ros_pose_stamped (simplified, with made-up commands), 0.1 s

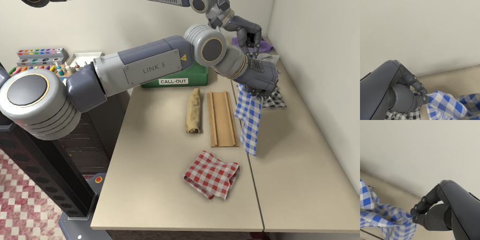R 763 -117 272, 16 30 -94, 99 0 16, 0, tips 14 41 126, 24 49 125, 7 51 125, -10 43 56, -22 42 51. L 785 67 270, 20 -37 -91, -97 -22 -13, 0, tips 16 -39 126, 19 -52 126, 7 -45 63, -10 -43 56, -22 -42 51. Base. Camera 602 -599 641, -8 71 -70, 100 4 -7
right_pose: {position: {x: 0.7631, y: -0.1166, z: 0.2724}, orientation: {x: -0.690, y: -0.704, z: -0.163, w: 0.049}}
right_gripper: {position: 0.0000}
right_thumb: {thumb_x: 0.0138, thumb_y: 0.0407, thumb_z: 0.1255}
right_index: {index_x: 0.0244, index_y: 0.0494, index_z: 0.1254}
right_middle: {middle_x: 0.0068, middle_y: 0.0513, middle_z: 0.1253}
right_ring: {ring_x: -0.0098, ring_y: 0.0434, ring_z: 0.0561}
right_little: {little_x: -0.0220, little_y: 0.0420, little_z: 0.0512}
left_pose: {position: {x: 0.7848, y: 0.0671, z: 0.2702}, orientation: {x: 0.756, y: -0.619, z: 0.199, w: 0.078}}
left_gripper: {position: 0.0000}
left_thumb: {thumb_x: 0.0162, thumb_y: -0.0386, thumb_z: 0.1257}
left_index: {index_x: 0.0191, index_y: -0.0524, index_z: 0.1260}
left_middle: {middle_x: 0.0066, middle_y: -0.0451, middle_z: 0.0626}
left_ring: {ring_x: -0.0099, ring_y: -0.0433, ring_z: 0.0559}
left_little: {little_x: -0.0224, little_y: -0.0424, little_z: 0.0509}
base: {forward: 0.0000, left: 0.0000, turn_left: 0.000}

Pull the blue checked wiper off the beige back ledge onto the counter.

right_pose: {position: {x: 0.7634, y: -0.1166, z: 0.2725}, orientation: {x: -0.690, y: -0.704, z: -0.163, w: 0.049}}
right_thumb: {thumb_x: 0.0168, thumb_y: 0.0633, thumb_z: 0.1170}
right_index: {index_x: 0.0212, index_y: 0.0403, index_z: 0.1217}
right_middle: {middle_x: 0.0053, middle_y: 0.0430, middle_z: 0.1210}
right_ring: {ring_x: -0.0099, ring_y: 0.0428, ring_z: 0.0565}
right_little: {little_x: -0.0218, little_y: 0.0420, little_z: 0.0512}
left_pose: {position: {x: 0.7852, y: 0.0669, z: 0.2702}, orientation: {x: 0.756, y: -0.619, z: 0.199, w: 0.078}}
left_thumb: {thumb_x: 0.0167, thumb_y: -0.0617, thumb_z: 0.1169}
left_index: {index_x: 0.0196, index_y: -0.0336, index_z: 0.1175}
left_middle: {middle_x: 0.0066, middle_y: -0.0451, middle_z: 0.0620}
left_ring: {ring_x: -0.0102, ring_y: -0.0437, ring_z: 0.0554}
left_little: {little_x: -0.0221, little_y: -0.0424, little_z: 0.0510}
